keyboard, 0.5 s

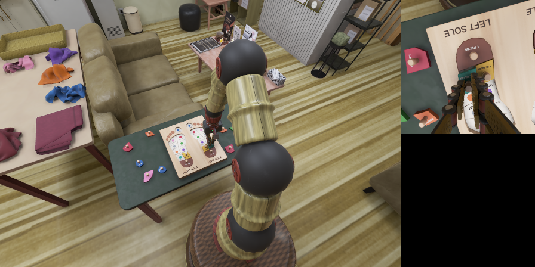R 61 897 556, 0 100 0, -97 0 -23, 10. Base. Camera 967, 0 83 56, 100 0 0

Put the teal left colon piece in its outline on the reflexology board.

> f11 s1 x3
